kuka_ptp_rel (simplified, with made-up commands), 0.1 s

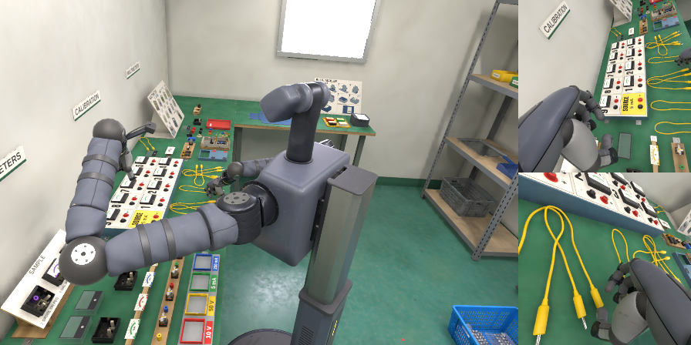R joints 45 48 -67 101 28 -61 58, 561 -227 14, 0 0 -100, 100 0 0, 13, tips 17 27 107, 18 67 108, 6 43 75, -10 40 67, -21 39 60. L joints 80 68 -49 116 93 -82 30, 474 243 372, -8 -19 -98, -93 38 0, 12, tips 17 -28 107, 18 -66 108, 6 -44 75, -10 -40 66, -22 -39 60. Torso joints 715. Base. Camera -320 741 902, 48 -73 -49, -80 -59 9

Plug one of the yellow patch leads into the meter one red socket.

R: PTP_REL {A1 0.01, A2 -0.13, A3 -0.58, A4 -0.57, A5 -0.31, A6 0.65, A7 0.34}
L: GRIP(11.6)
